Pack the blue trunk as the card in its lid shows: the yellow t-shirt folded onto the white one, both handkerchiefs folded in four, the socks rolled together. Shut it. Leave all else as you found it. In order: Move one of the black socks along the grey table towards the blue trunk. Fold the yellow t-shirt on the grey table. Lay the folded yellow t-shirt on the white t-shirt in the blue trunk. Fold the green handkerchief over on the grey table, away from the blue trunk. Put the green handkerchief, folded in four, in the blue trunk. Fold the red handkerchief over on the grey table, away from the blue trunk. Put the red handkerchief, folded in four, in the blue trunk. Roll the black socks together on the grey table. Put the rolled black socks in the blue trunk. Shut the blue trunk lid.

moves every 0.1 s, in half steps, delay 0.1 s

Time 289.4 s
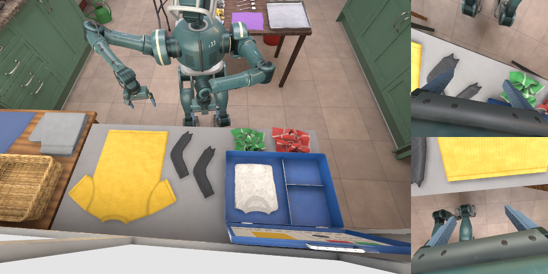C563 R410700402501600501400501492110e363632460 L492702382501600500600499507110e561656411

hold
L506490492491500498500
L518474481477498497500
L525460471468496495500
L526456470465496496500
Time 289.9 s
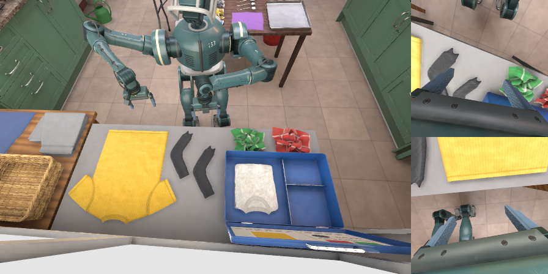C563 R410700402501600501400501492110e363632460 L494699379502599490600499508110e563654412

L526458470465496496500
L526458470465496496500
L526456470467496494500
L526456470467496494500
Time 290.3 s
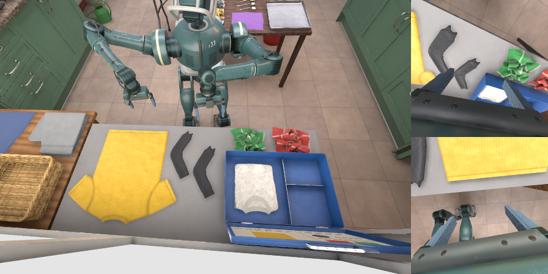C563 R410700402501600501400501492110e363632460 L500690373506594466599498511110e568647415

L526456470467496494500
L526456470465496496500
L526454470465496496500
L528454471465496496500
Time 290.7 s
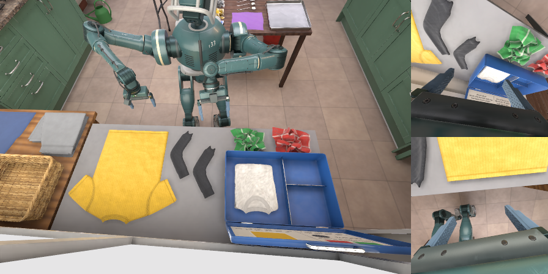C563 R410700402501600501400501492110e363632460 L505680366510582444599498515110e572642418

L528454471465496496500
L527454472467496494500
L527452472467496494500
L527452472465496496500
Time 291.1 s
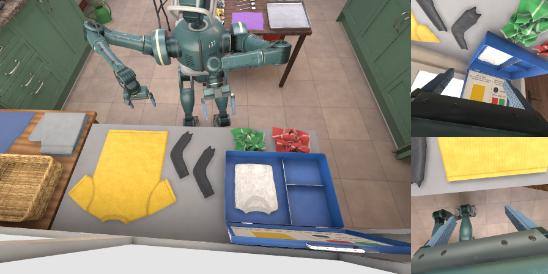C563 R410700402501600501400501492110e363632460 L511670360515565426598498518110e576639421

L527452472465496496500
L527452472467496494500
L518464481475498496500
L509484492
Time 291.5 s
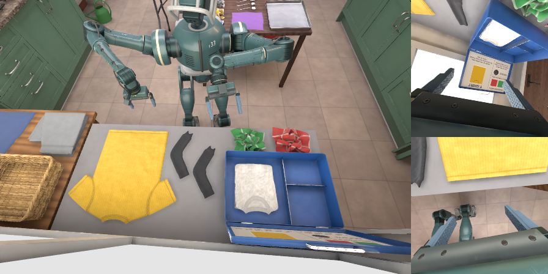C563 R410700402501600501400501492110e363632460 L517660354519544412598500521110e579637424

L501496498496500499500
L500500500
L500500500500500500500
L500500500502500501496
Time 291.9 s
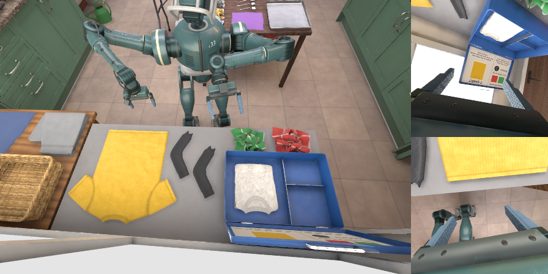C563 R410700402501600501400501492110e363632460 L517659354519542411598500521110e579637424

L500506500501492506500
L497518500503480512493
L495524504504474518500
L495526504505472519497
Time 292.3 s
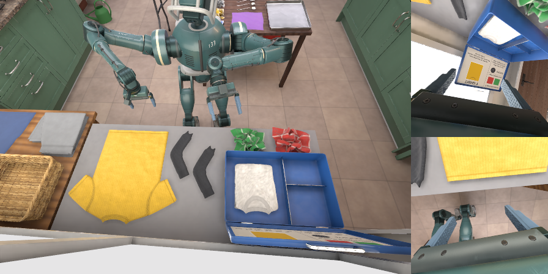C563 R410700402501600501400501492110e363632460 L516662354525545414595507532103e576638422

L496524505505470519500
L495524504502470520496
L494526505502470520500
L495526504504470521496e470504487
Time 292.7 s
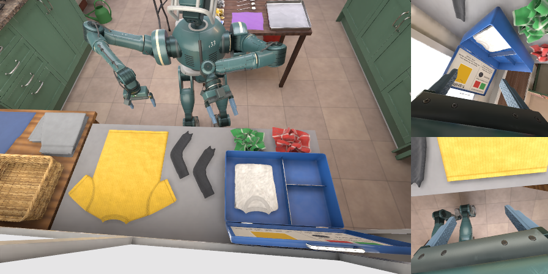C563 R410700402501600501400501492110e363632460 L516667355535551421585518549096e571639419

L495524504505472519500e471494492
L494524505505472519496e470486497
L495526506505470519500e471486498
L494524505504470521497e473486499
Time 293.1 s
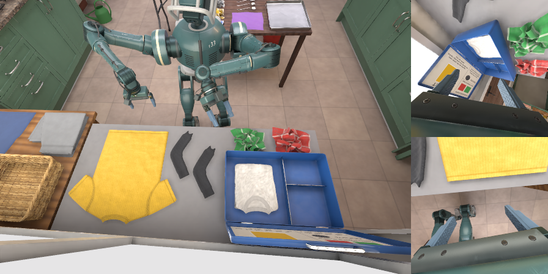C563 R410700402501600501400501492110e363632460 L514673356543560433567528568088e563638416

L492526507504472521500e473488499
L492526507502472520496e474488500
L494524505502472520500e476488499
L492524504504470521496e476490499
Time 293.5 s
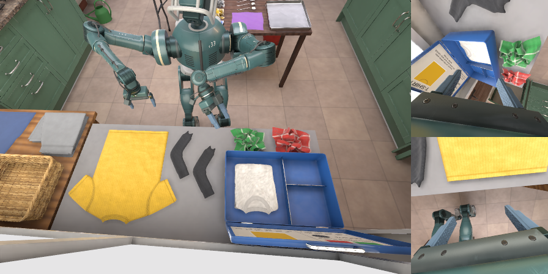C563 R410700402501600501400501492110e363632460 L513677357547567442550534580081e559636416

L491526505504470521500e480498497
L491526505505472519497e481504495
L491526505505472519500e485506496
L491526505504472521496
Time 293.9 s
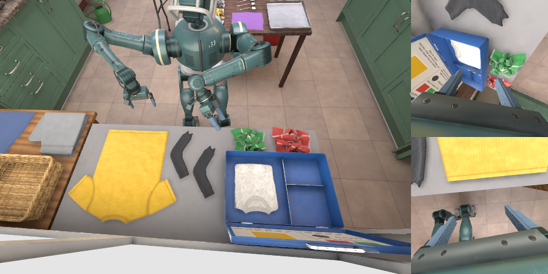C563 R410700402501600501400501492110e363632460 L511683358547576455527537589074e554635416

L489526507504472521500
L491524505504472521496
L489524504504470521500
L488524506505470519497
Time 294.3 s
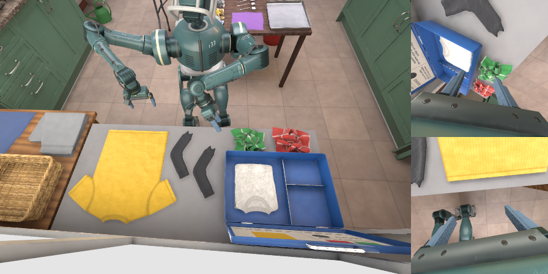C563 R410700402501600501400501492110e363632460 L509688360544584467502536593066e552638414

L488524506505472519500
L488524506502472520496
L489524504502472520500
L489526504504472521496
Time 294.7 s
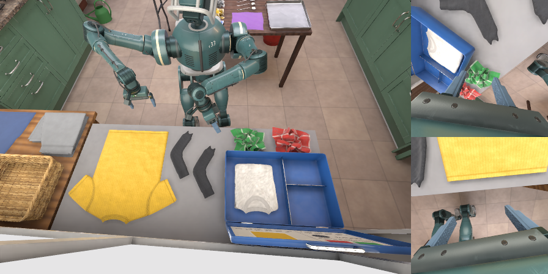C563 R410700402501600501400501492110e363632460 L506693361537590478477532592059e551643413

L489524504504472521500
L486524505505470519497
L486524505505470519500
L486524505504472521496
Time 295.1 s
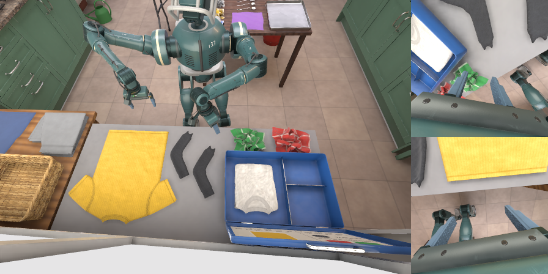C563 R410700402501600501400501492110e363632460 L503699362526596489451523584052e552648411

L488522503502472520500
L488524503502472520496
L488524503505472519500
L486522505504470521497
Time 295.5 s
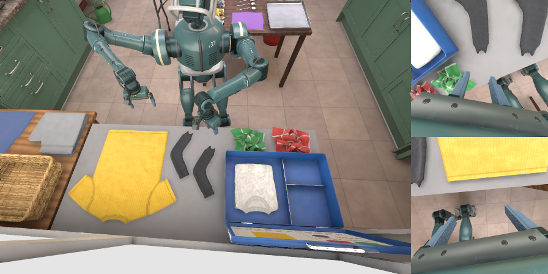C563 R410700402501600501400501492110e363632460 L501704363514599496432512573044e554652410

L486522505504470521500
L486522502504472521500
L489516501503480515500
L494508501502490507500
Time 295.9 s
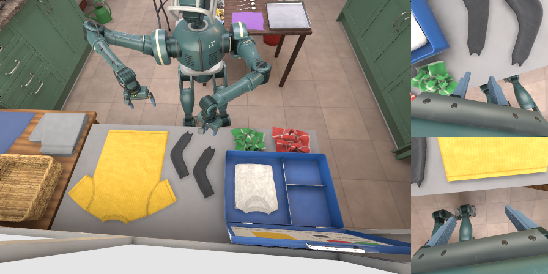C563 R410700402501600501400501492110e363632460 L498708363501600500419501559041e557656410

hold
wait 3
R497500500
R494500501500502497500
R492502501499502494500
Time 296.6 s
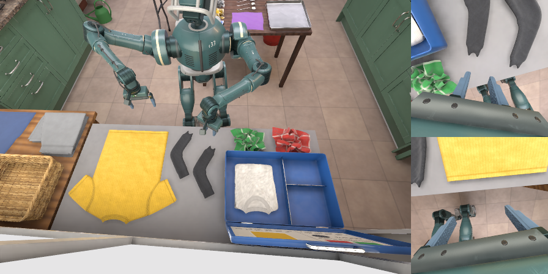C563 R409700402501600501400501492110e363632460 L498709364500600500418500557041e558657410

R488504503498504493500e486518517
R485506503497504490500e486522522
R486506505497504490500
R488508503497502488500
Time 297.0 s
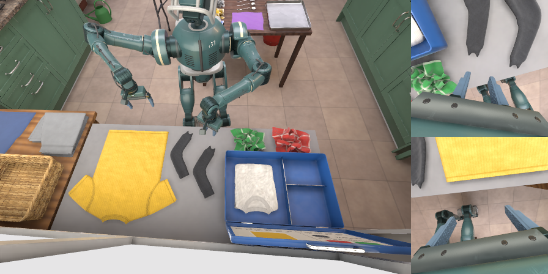C563 R407700403506600499400506495110e360636463 L498709364500600500418500557041e558657410

R490512503498502486500e478546521
R495516504498500483500e480552520
R502520501498498480500e481556518
R510522500497496478500e483566512
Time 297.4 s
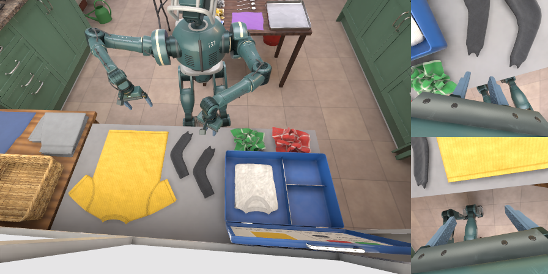C563 R405703403516599497401516496110e356646468 L498709364500600500418500557041e558657410

R520524498497492478500e486572502
R532526497497488478500e489574494
R545526494497484478500e494578482
R556524490494478478500e499582472
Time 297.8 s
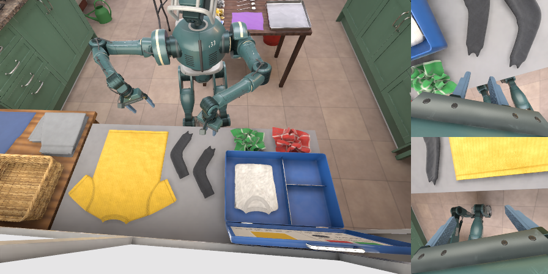C563 R409707403532595497406532490110e353660469 L498708364500600500418500557041e558657410

R567518489494474478500e506578459
R580514489493470479500e514568450
R588508488494466482500e523558432
R596504491491462485500e529552427
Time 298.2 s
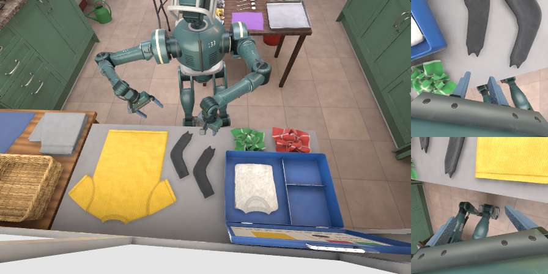C563 R425712401548587501417546469110e355679457 L498708364500600500418500557041e558657410

R599498493489458489500e534538420
R600494499488456493500e540522417
R599490503487454497500e546510412
R595488508486454502500e550498413
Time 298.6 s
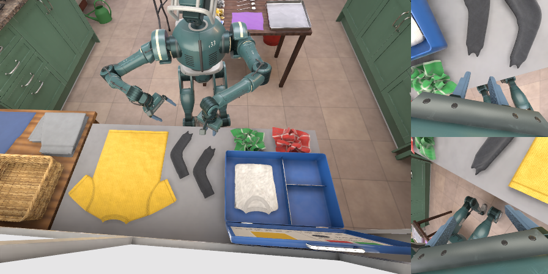C563 R443711400553585509432548445110e361685444 L498709364500600500418500557041e558657410

R587488512485454506500e558484413
R579490513483454509500e557472420
R569490516483456512500e559462427
R559492515482458516500e559454434
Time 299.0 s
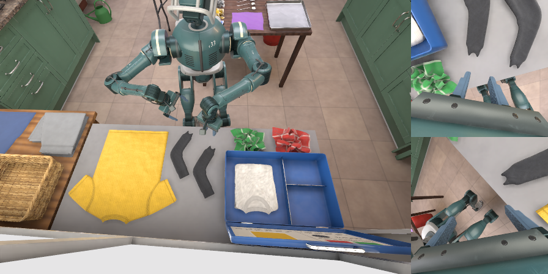C563 R463709402543589517456537418110e376680422 L498709363500600500418500557041e558657410

R549496515481460518500e560446443
R540498514482464519500e558444451
R531498512482468519500e554442461 Le502500501
R522500507481472521500e549442470
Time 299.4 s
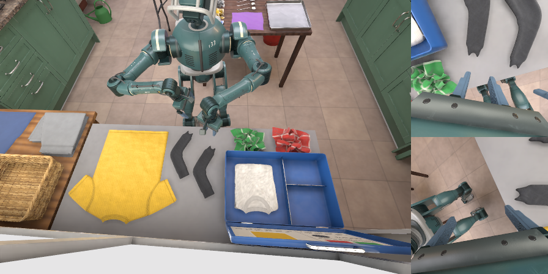C563 R473708405525596515477521405110e388668412 L498709364500600500418500557041e558657410

R516502505482474519500e546444477
R512500501485478519500e542450482
R506500499488482519500e535456487
R504500498489486514500
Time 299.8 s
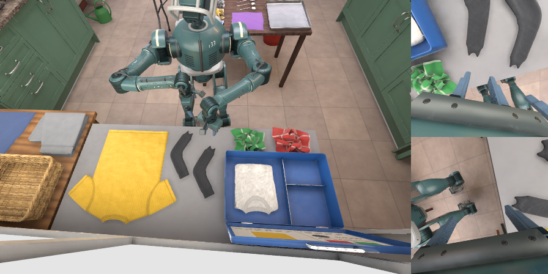C563 R476709406511599507491508401110e395660408 L498709364500600500418500557041e558657410

R501500498491490511500e524470496
R500500497493492509500
R500500497495494506500
hold
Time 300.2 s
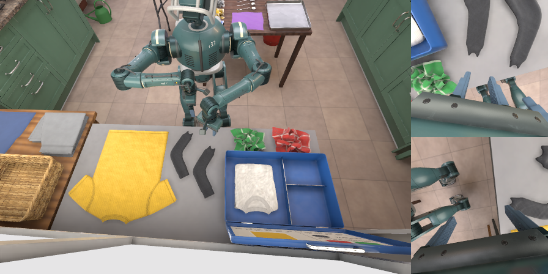C563 R476709406501600501499501400110e400653407 L498709364500600500418500557041e558657410

hold
hold
B502502497
B508506488
B515513475
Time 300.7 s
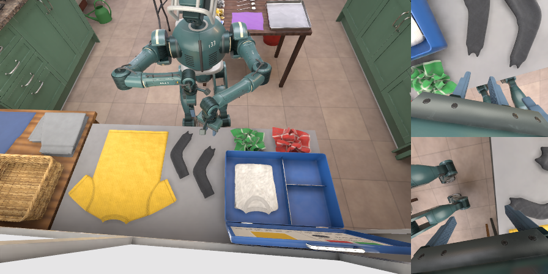C563 R476709406500600500500500400110e401653407 L498708363500600500418500557041e558657410

B523519462
B530524452
R500500500 B537528443
B541531436
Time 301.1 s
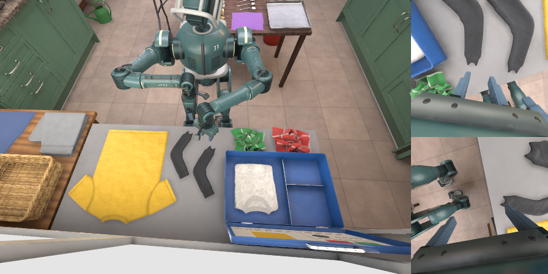C563 R475709399500600500490500400110e400653407 L493708355500600500424500565041e557657395

B543533432
B544534431
B543533432
B541531435
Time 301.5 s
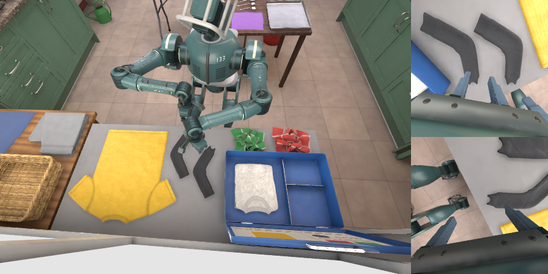C563 R470709384500600500469500405110e399653408 L478709337500600500440500580041e548657358

B537528441
B532525450
B525520460
B518514471
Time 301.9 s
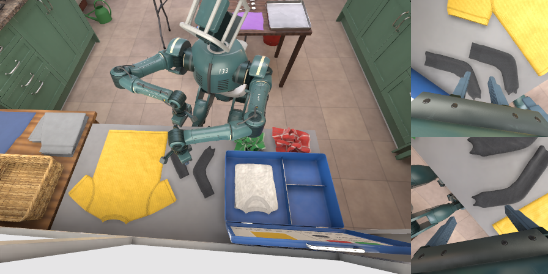C563 R465709374500600500455500411110e398653409 L466709326500600501453500588041e540657341

B510508483
hold
hold
hold
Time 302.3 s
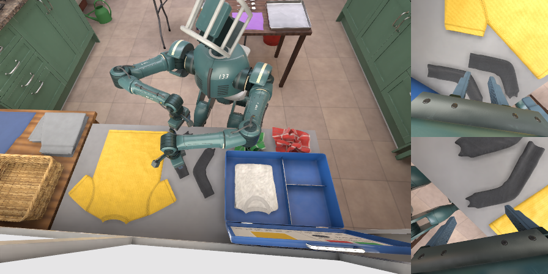C563 R463709371500600500450500413110e398653409 L461709323500600501458500591041e536657333

hold
hold
hold
R500516500500500500483 L498516499
